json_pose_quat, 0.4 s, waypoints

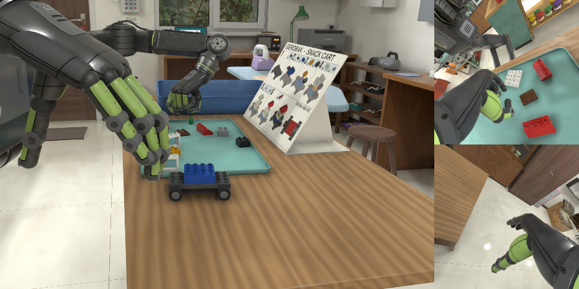R 401 -422 1046, 1 0 -100, 100 0 1, 96, tips 15 -12 123, 21 106 124, 4 106 125, -13 107 122, -28 104 102. L 385 436 870, 1 -1 -100, 86 51 0, 9, tips 17 -29 106, 18 -63 107, 6 -44 74, -10 -40 66, -21 -39 59. Base. Camera 528 -783 1180, -4 95 -31, 100 4 2
{"right": {"position": [0.401, -0.422, 1.046], "rotation": [0.004, 0.707, 0.707, 0.002], "gripper": 0.096, "thumb": [0.015, -0.012, 0.123], "index": [0.021, 0.106, 0.124], "middle": [0.004, 0.106, 0.125], "ring": [-0.013, 0.107, 0.122], "little": [-0.028, 0.104, 0.102]}, "left": {"position": [0.385, 0.436, 0.870], "rotation": [0.004, 0.494, 0.870, -0.001], "gripper": 0.009, "thumb": [0.017, -0.029, 0.106], "index": [0.018, -0.063, 0.107], "middle": [0.006, -0.044, 0.074], "ring": [-0.010, -0.040, 0.066], "little": [-0.021, -0.039, 0.059]}, "base": [0.000, 0.000, 0.000]}

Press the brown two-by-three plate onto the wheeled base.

{"right": {"position": [0.402, -0.422, 1.046], "rotation": [0.000, 0.707, 0.707, -0.001]}, "left": {"position": [0.381, 0.459, 0.854], "rotation": [0.003, 0.494, 0.869, 0.001], "gripper": 0.011, "thumb": [0.018, -0.028, 0.106], "index": [0.017, -0.065, 0.108], "middle": [0.005, -0.044, 0.075], "ring": [-0.010, -0.040, 0.065], "little": [-0.021, -0.039, 0.060]}}
